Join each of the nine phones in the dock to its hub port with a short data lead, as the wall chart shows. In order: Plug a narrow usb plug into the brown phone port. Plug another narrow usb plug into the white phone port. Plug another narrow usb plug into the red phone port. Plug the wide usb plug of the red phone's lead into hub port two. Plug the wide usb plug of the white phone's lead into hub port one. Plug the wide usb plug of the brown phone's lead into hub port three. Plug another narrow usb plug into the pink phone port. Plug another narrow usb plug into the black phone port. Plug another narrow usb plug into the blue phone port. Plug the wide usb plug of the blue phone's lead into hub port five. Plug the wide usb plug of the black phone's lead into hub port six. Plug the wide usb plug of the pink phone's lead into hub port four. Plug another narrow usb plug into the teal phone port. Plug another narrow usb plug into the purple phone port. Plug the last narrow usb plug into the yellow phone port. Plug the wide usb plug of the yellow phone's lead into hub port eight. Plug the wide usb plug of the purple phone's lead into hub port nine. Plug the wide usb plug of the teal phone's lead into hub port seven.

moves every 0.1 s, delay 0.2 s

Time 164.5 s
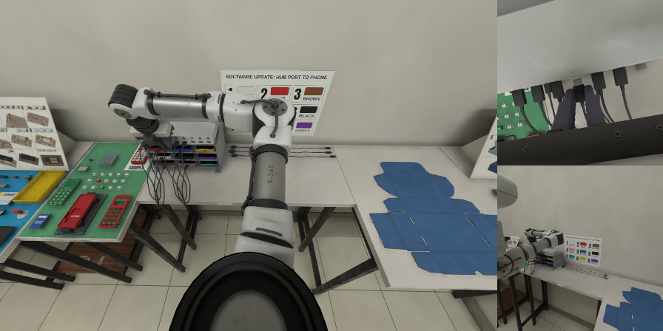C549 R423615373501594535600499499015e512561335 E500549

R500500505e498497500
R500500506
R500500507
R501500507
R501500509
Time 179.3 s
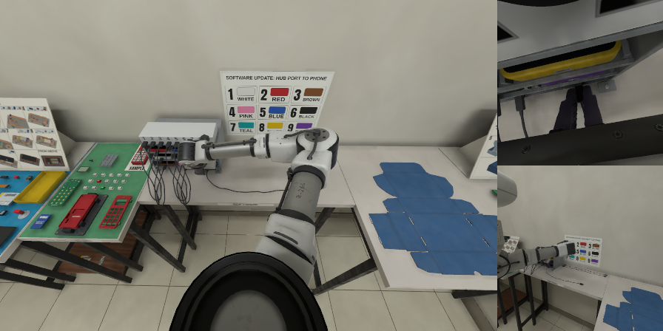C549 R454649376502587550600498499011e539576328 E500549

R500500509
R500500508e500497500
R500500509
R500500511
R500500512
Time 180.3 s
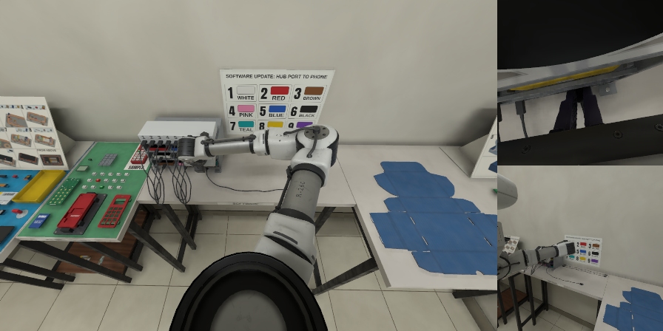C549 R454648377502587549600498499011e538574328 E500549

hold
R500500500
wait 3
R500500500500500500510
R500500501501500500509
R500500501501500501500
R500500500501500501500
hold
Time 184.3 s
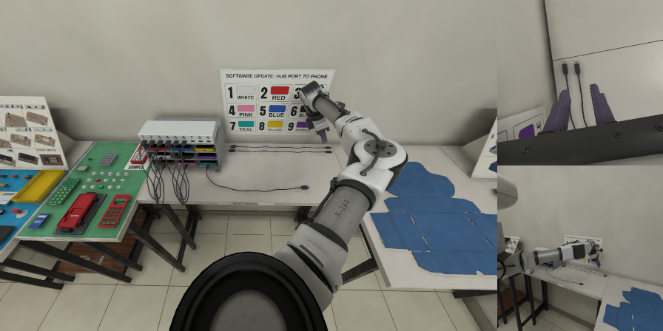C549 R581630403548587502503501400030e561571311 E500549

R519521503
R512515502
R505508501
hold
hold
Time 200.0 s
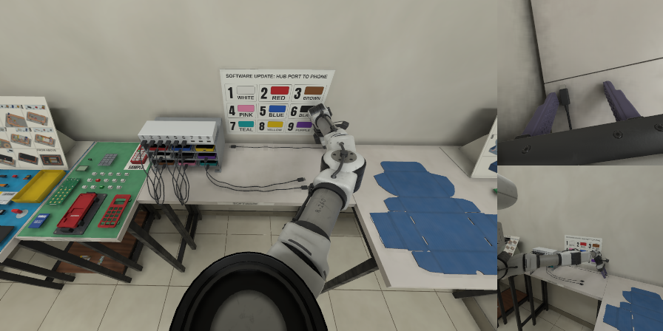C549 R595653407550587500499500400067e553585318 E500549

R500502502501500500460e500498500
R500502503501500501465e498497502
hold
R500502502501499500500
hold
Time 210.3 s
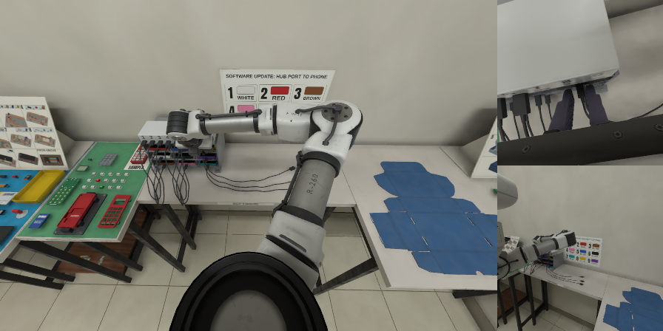C549 R454622374500586550600500499020e541558324 E500549

R540489482496514501500e527489479
R559502491498520501500e535497474
R566509498500523501500e536501472
R567513503500524500500e534503472
R567513507498524500500e529505474
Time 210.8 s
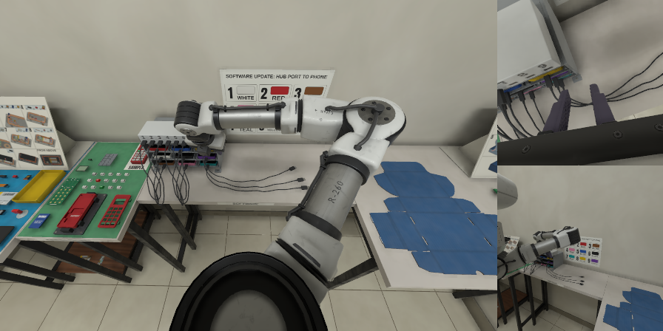C549 R471615365509589545598502478030e551551315 E500549

R566513511497523501500e526507475
R565513513497523502500e523508477
R564513513497523502500e520509479
R564513514497524503500e516509482
R563513513497523503500e514510484
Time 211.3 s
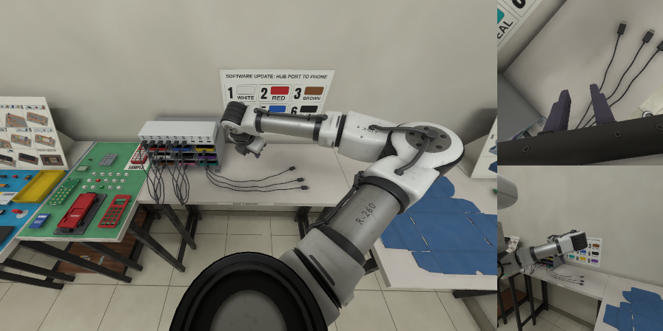C549 R506622370524591535580502440030e566555302 E500549

R560513513498522503500e512509486
R554515511498519502500
R545519509499515502500
R536523506499510501500
R529525504500506500500
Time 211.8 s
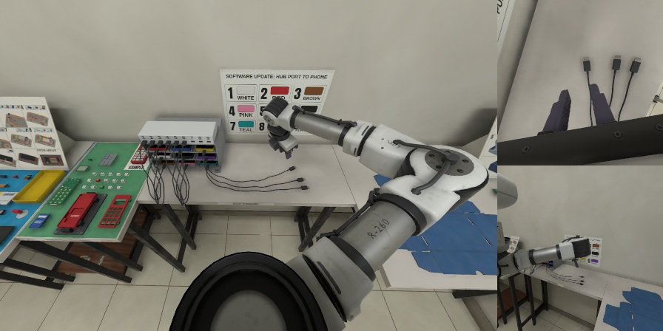C549 R536630377529594520551502414030e573560294 E500549

R521523502e504510496
R514520501500501500500e503508497
R509513500e502506498
Re501504499
R501501500
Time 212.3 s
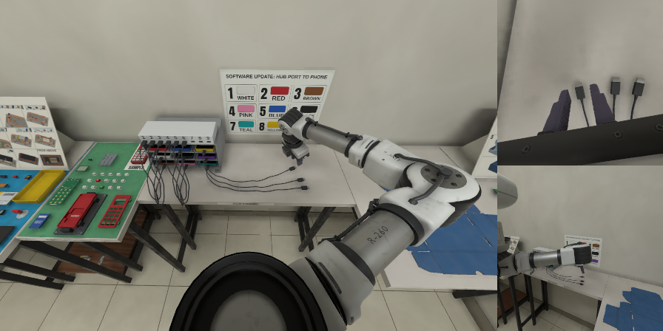C549 R549641378530594516544502410030e576567291 E500549

hold
hold
R495510501
R490520502499500500500
R490523502e495510510
R494519502499500499500
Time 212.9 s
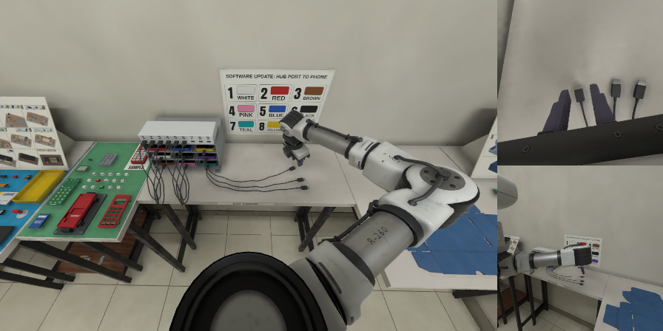C549 R549643378530594517544502410030e576569292 E500549

R498517500
R499515500
R499509500
R500503500500500500470
hold
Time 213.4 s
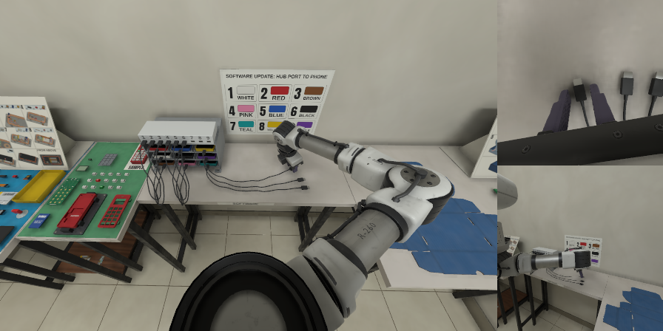C549 R546653379531594515544500410030e574574295 E500549

hold
hold
hold
hold
hold
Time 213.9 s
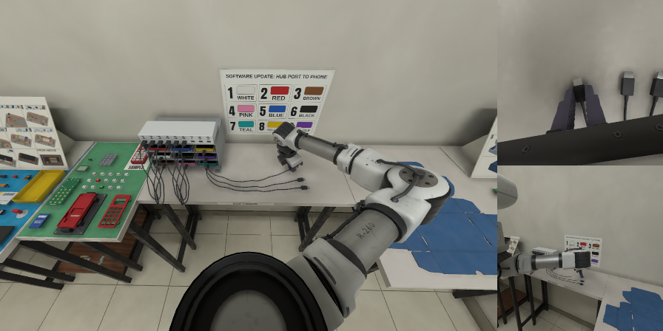C549 R546654379531594515544500410015e574574296 E500549

hold
R497486501
R493469500500499500500e500482498
R485453498500497500500e499471497
R477446495500494500500e497469498
R465447492500490500500e495472500
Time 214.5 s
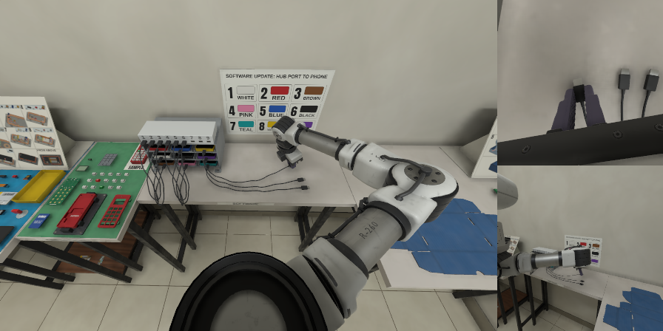C549 R544645379531594516545500411015e574571295 E500549

R456453489500486500500e493474502
R448460486500483500500e491478505
R444466485499481500500e490482508
R442469484499479500500e487484511
R441470484500479500500e485484513
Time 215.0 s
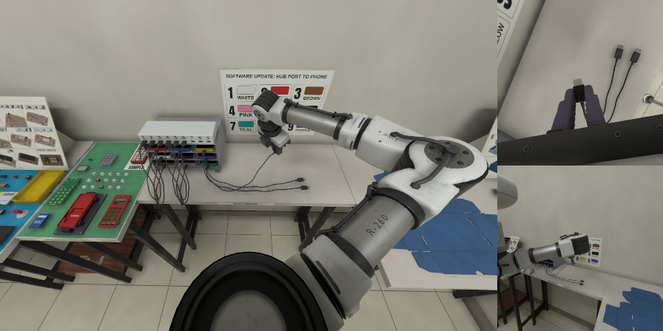C549 R522621373526594523564501423015e572557295 E500549

R440471484500479500500e483485515
R439473485500479500500e479487519
R437478489500478500500e475490523
R435484492500477500500e471493527
R434492497500476500500e467498530
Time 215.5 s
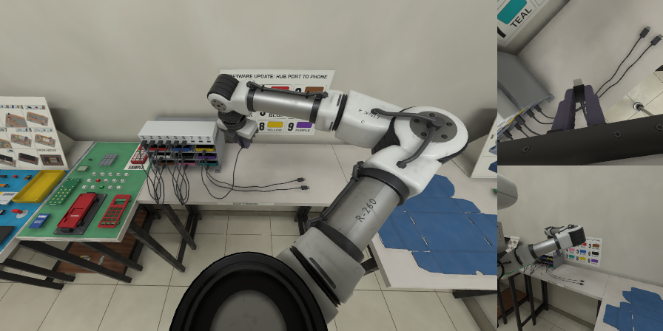C549 R491606365517594531588500453015e563548303 E500549

R437500502500477500500e466503530
R445507505500480500500e468507527
R456511507501484500500e473509522
R470516509501489500500e481510516
R482520511500493501500e488511511
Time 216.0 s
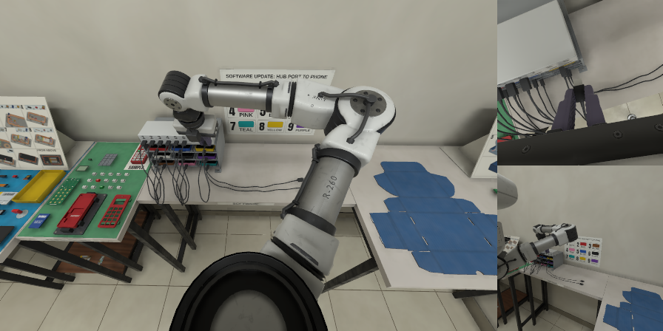C549 R460604365504594535600499490015e546548318 E500549

R492520511500497501500
R498516509
R500510505
hold
hold
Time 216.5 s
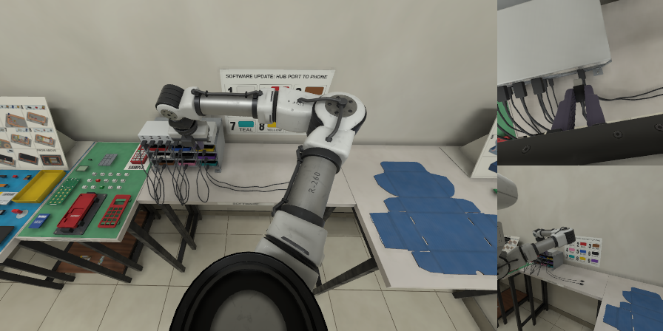C549 R453614370501594535600499499015e540553324 E500549

hold
hold
hold
R500500501
R500500503
R500500504
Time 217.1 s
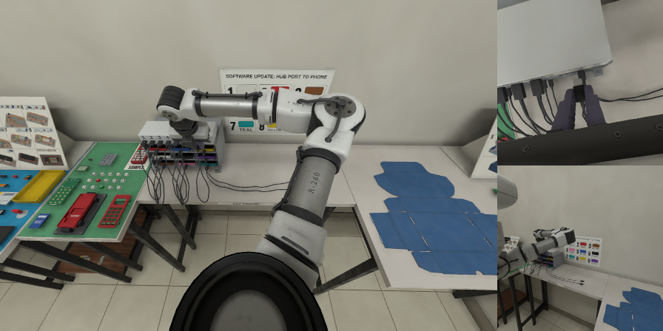C549 R453614370501593536600499499015e540554324 E500549

R500501504
R500501504
R500500504
R500500504
R500500504
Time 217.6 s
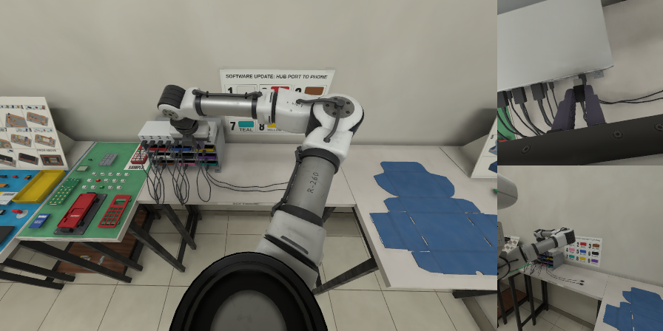C549 R453614372501593535600499499015e539554324 E500549

R500500505
R500500505
R500499505
R500499506
R500500507
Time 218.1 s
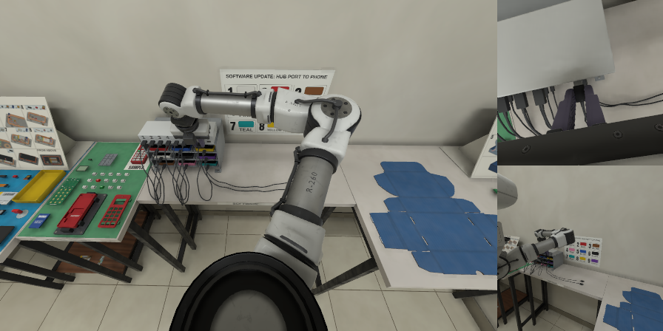C549 R453614374501594535600499499015e539555325 E500549

R500500508
R500500509
R500500510
R500499508
R500499509
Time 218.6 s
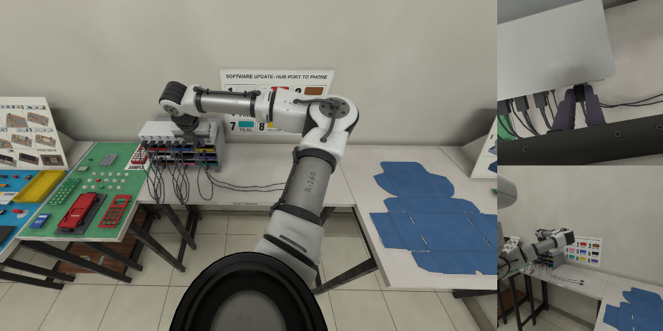C548 R453614376501594534600499499015e538556325 E500549

R500500511
R500501501500500500500
R500500501502500500500
hold
hold
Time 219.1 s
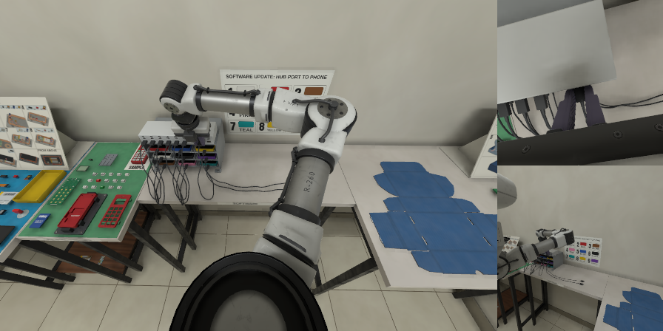C548 R453614376501595533600499499015e538556326 E500549

R500500502
hold
R500500500500500500500
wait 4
R500500500500500500510
R500500501501500500506
R500499501502500500500
hold
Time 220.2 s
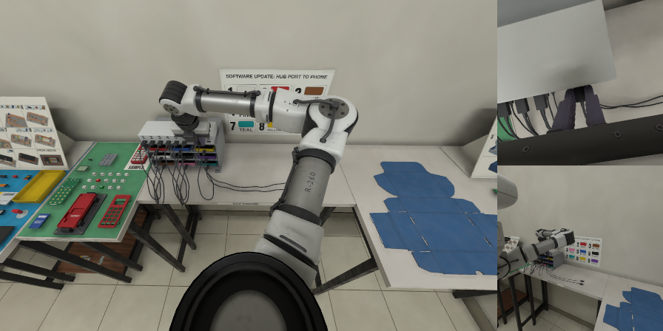C549 R453614375501594534600499499015e538556325 E500549

hold
hold
R500495498
R500484492
R501474484502501501500
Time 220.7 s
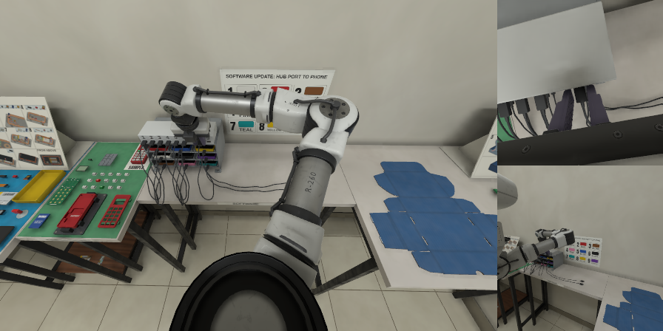C549 R453614376501593536600499499021e538556325 E500549

R503468476506502501500e511479487
R517473476508507501509e518478481
R542488483506517500500e529491478
R563503491504525500500e539513478
R570513497502528500500e538517477
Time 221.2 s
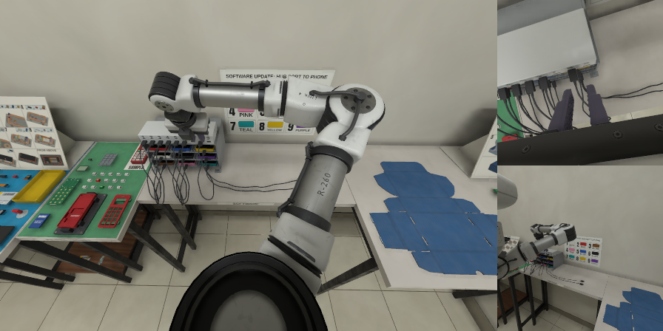C549 R458601366503590543600501492021e543548320 E500549

R570518499500529500500e535513475
R569521499498529500500e531509474
R568523499497529501500e528504472
R567525500497529502500e525503472
R566526499497528503500e523508473
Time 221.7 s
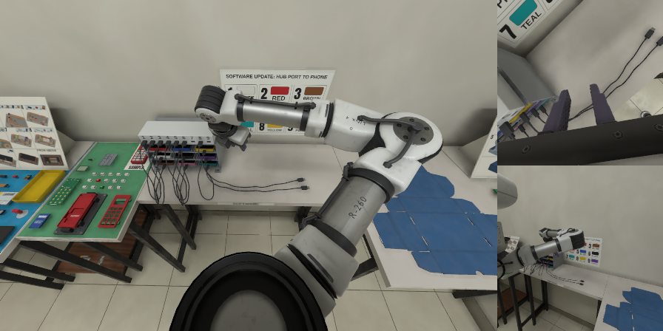C549 R493609365523590538583502445030e562554307 E500549

R565526499497528503500e523513474
R564527499498528503500e520516476
R562526499498527503500e517516478
R556526499499524503500e515515479
R547526500499518502500e511516485
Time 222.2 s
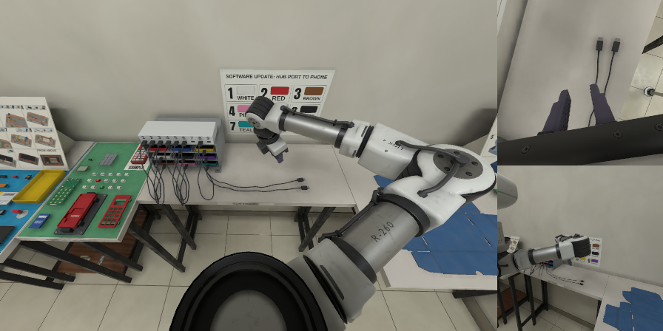C549 R527623364533593519545502411030e574559293 E500549

R538527500499512502500e508516489
R530528500500507501500e507517490
R524526500501504500500e507521490
R516522500500502500500e504519495
R511515500
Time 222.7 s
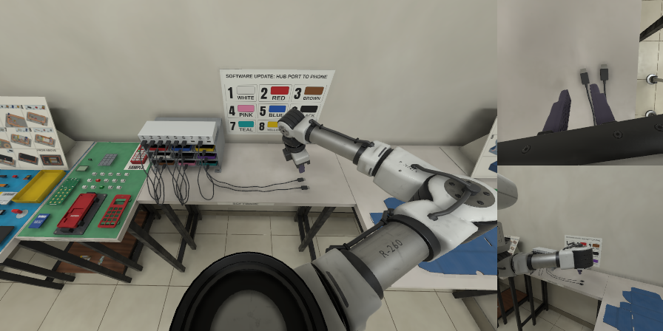C549 R549637364533594509521502402030e580567285 E500549

hold
R501501500
hold
hold
R499511499
R498521498499500499500
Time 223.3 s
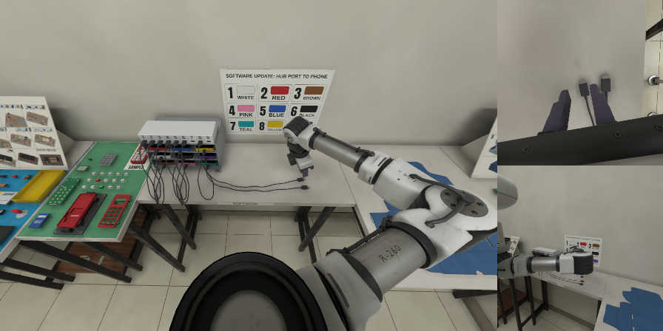C549 R553641364533594508520502402030e581572283 E500549

R498523498
R499519499
R500516500
R500515500e499505502
R500509500
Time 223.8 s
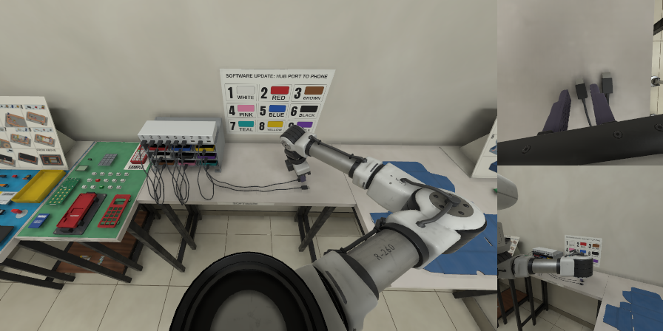C549 R552650364534594507520501402030e581577284 E500549

R500503500500500500470
hold
hold
hold
hold
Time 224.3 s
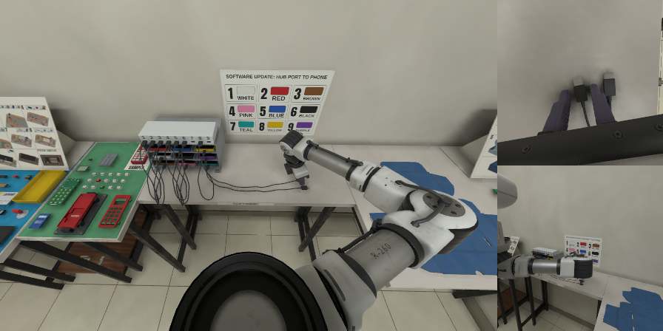C549 R552654363534594507520500402025e580579285 E500549

hold
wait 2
R497487501
R493471501
R486454500500497500500e499477501
R478447499500493500500e496470504
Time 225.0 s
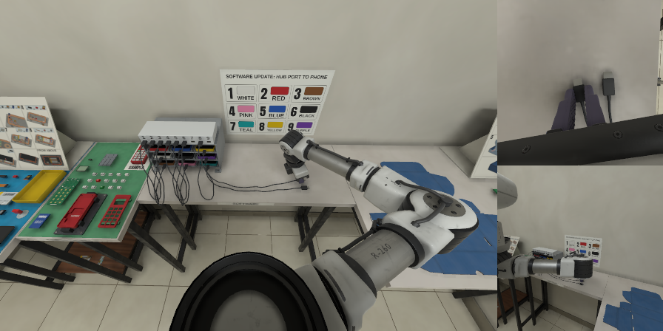C549 R551652364534594507520500402015e580578284 E500549

R466447499500487500500e494469506
R456452499499483500500
R448459499499478500500
R444465499500476500500e487483518
R442468499500474500500e485483520
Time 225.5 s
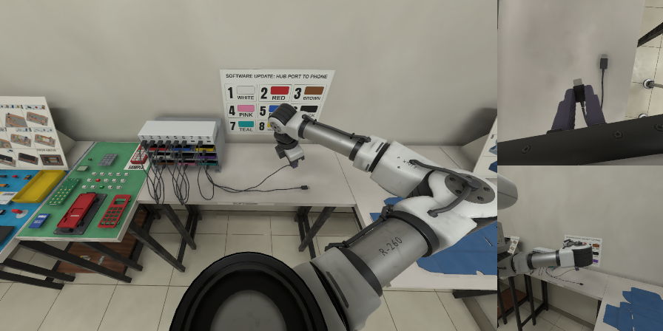C549 R537627363532594513536501407015e578564287 E500549

R441468499500474500500e483484522
R440471499500473500500e480487524
R439473500500473500500e477488526
R437478502500472500500e475491528
R435484503500471500500e472494530
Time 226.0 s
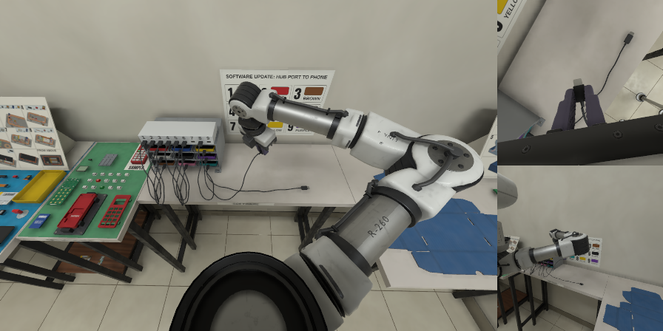C549 R507610363524594526574500433015e570556298 E500549

R436494504500471500500e470500531
R438502505500473500500e471503529
R447508506501477500500e474507525
R458511508501481500500e478509520
R472516509501487501500e485511514
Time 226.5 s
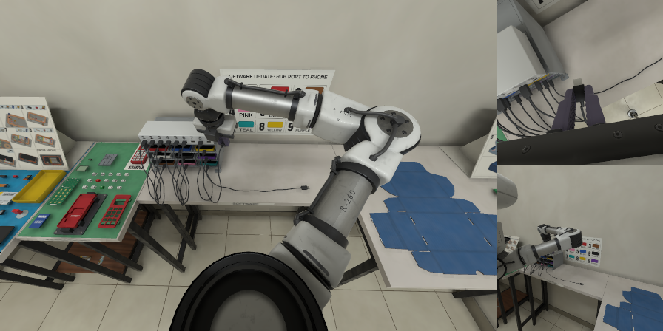C549 R474603364509594534597499477015e555554313 E500549

R483519511500492501500
R493519511
R498516509500499500500
R500510505
hold
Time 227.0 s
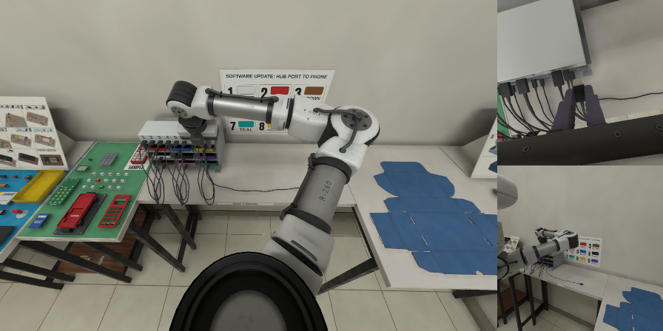C549 R460611369501594535600499499015e547559321 E500549

hold
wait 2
R500500501
R500500503
R500500504
R500500504
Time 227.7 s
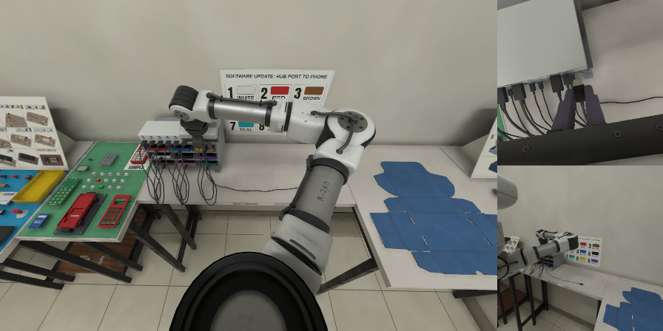C549 R460614370501593535600499499015e546561322 E500549

R500500504
R500500504
R500500504
R500500504
R500500504
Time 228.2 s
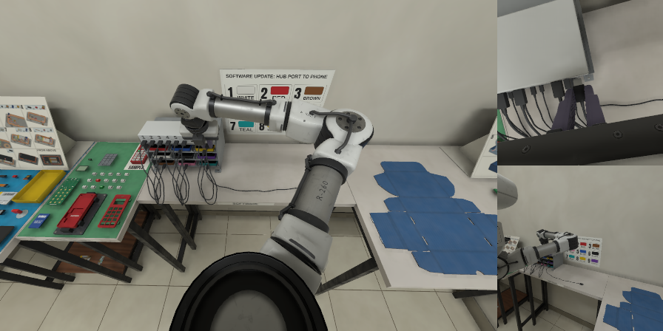C549 R460614372501594535600499499015e546561322 E500549

R500500504501500500500
R500500505
R500500506
R501500507
R501500508
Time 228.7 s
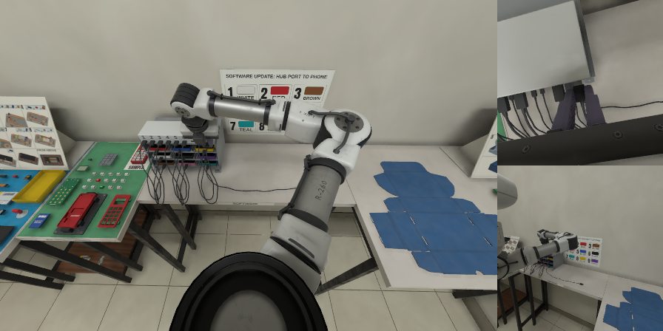C549 R460614374501594535600499499015e545561323 E500549

R500500509
R500500510
R500500509e499497500
R501500510
R501500511
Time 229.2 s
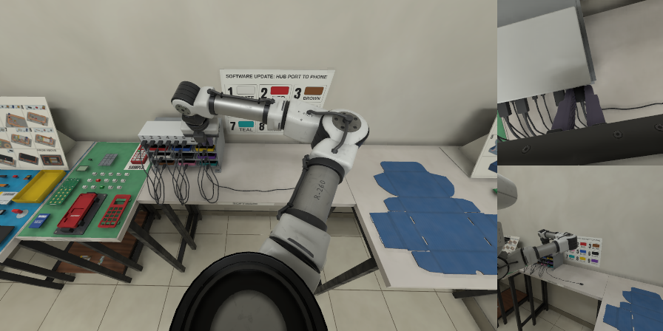C549 R460614376501594534600499499015e545562323 E500549

R500501501500500500500
R500501501502500500500
hold
hold
hold
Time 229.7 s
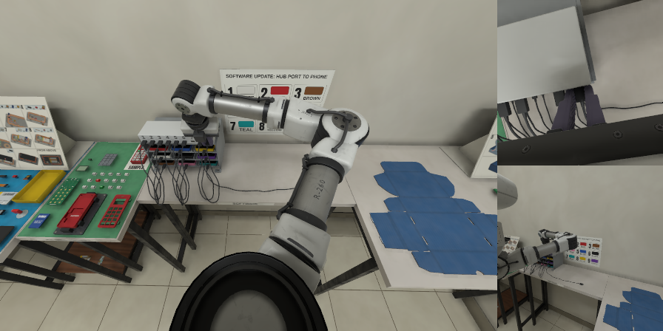C549 R460614375502594534600499499015e545561323 E500549

hold
R500500500
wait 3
R500500500500500500510
R500500501500500500506
R500500501501500500500
R500500501
R500500501501500501500
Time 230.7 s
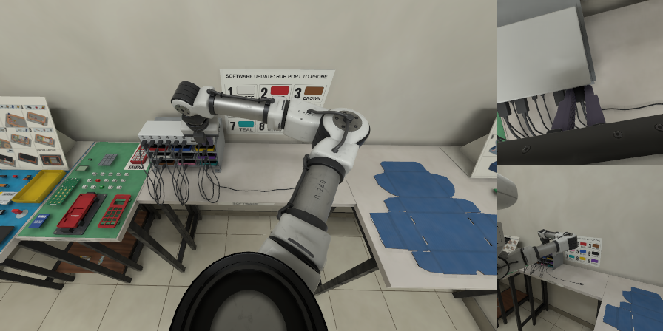C549 R460614375501594535600499499019e545561323 E500549

hold
R500500500
R499493496
R499482490
R501473483502501500500
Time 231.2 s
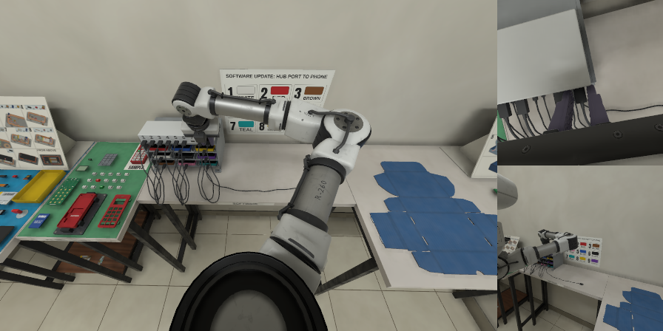C549 R460614376501593536600499499021e545561323 E500549

R502469477505502500509e509480489
R518479476505509500500e515482484
R541496480503521500500e528490477
R559511486501529501500e534500473
R565519490499532501500e532505473
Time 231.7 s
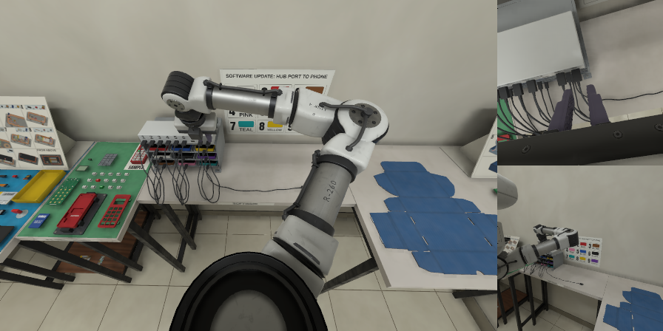C549 R463602367503591541600500494022e549554318 E500549

R565523491498532501500e530508473
R565523491497532501500e529509472
R565523491497532501500e527509471
R564522492498532501500e526510470
R564522492499532501500e523511470
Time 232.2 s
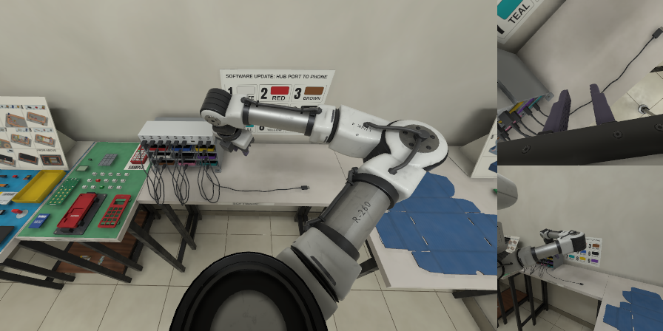C549 R495611361522592533582502442030e566557303 E500549

R563522491499532502500e522513469
R561522491499531502500e519514471
R559522491498529502500e516513473
R552523493499525501500e512512478
R543525495500519501500e509512482
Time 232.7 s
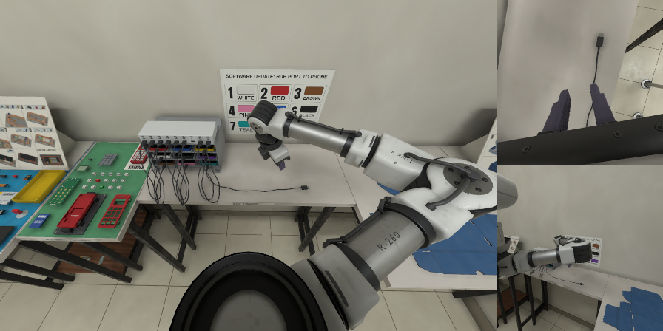C549 R528623356532593515537502407030e578563287 E500549

R534526497500512500500
R527527498500507500500
R520524499500503500500
R514520500
R508513500
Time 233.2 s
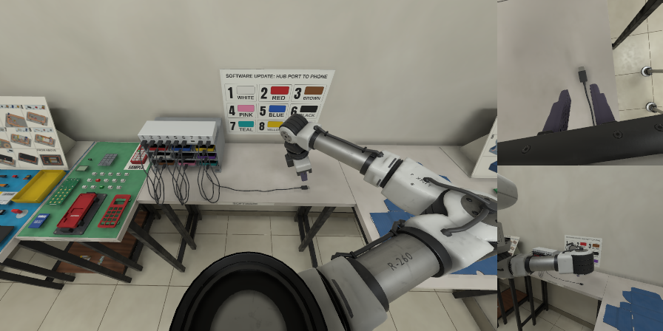C549 R550636354534594503506501400030e583570278 E500549

hold
hold
R500501500
R500510500
R500520499499501500500e498507505
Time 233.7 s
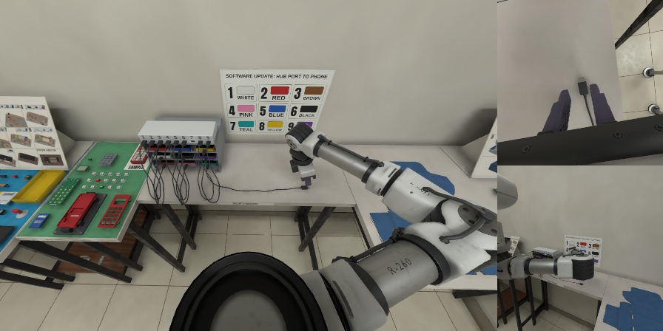C549 R554642354534594503506501400030e583573276 E500549

R500522499
R500518499499500499500
R500516499
R500515500500500500500
R500509500
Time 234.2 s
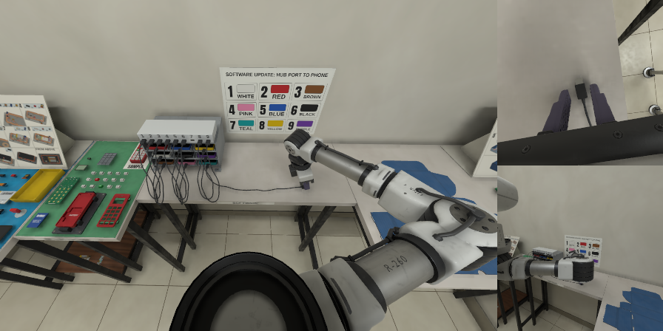C549 R554649353534594502505500400030e583576277 E500549

R499503500500500500470
hold
hold
hold
R500501500
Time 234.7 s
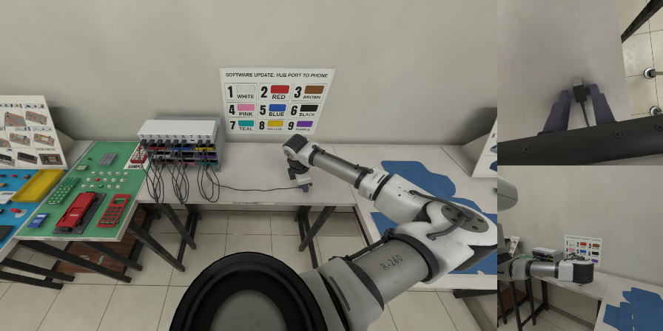C549 R554652353535594502505500400030e583578278 E500549

hold
hold
hold
R498486500
R493469500500499500500
R485453501500497500500e498476503
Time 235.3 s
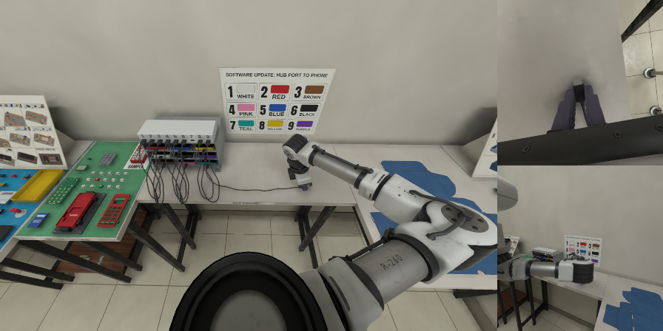C549 R554652353534594501505500400015e583578278 E500549

R476447501500493500500e495471507
R463448502500487500500e493472511
R453455502500483500500e490478517
R445463503500479500500e487482523
R441469503499476500500e484484527
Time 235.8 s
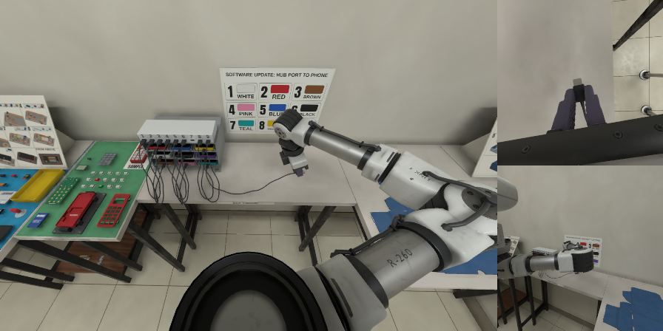C549 R541628354534594507519500402015e581567280 E500549

R438472503499474500500e481486530
R438473503500475500500e479485530
R438473503500475501500e477486530
R438474503500474501500e473487531
R436477505500474500500e470489533
